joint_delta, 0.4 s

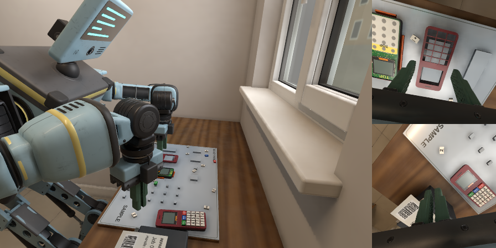R joints 134 59 -90 114 -82 96 -94, 477 -289 114, 0 0 -100, 52 86 0, 6. L joints 117 29 -79 114 87 -99 82, 451 91 59, 0 0 -100, 2 100 0, 65. Torso joints 281. Base. Camera 613 -682 460, -8 94 -34, 99 10 4

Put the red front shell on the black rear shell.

R500500500500500500500502 L477499483500471513498500 B500500500
